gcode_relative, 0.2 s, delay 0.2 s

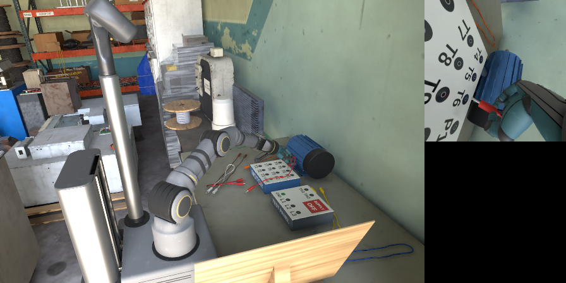R 640 359 103, 59 -45 -67, 64 77 5, 1, tips 14 28 90, 16 46 92, 6 38 53. Base. Camera 42 -734 764, 19 89 -41, 97 -23 -6

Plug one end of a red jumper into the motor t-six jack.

G91 G1 X-0.6 Y0.0 Z-0.7 A0.0 B0.0 C0.0 S0.0
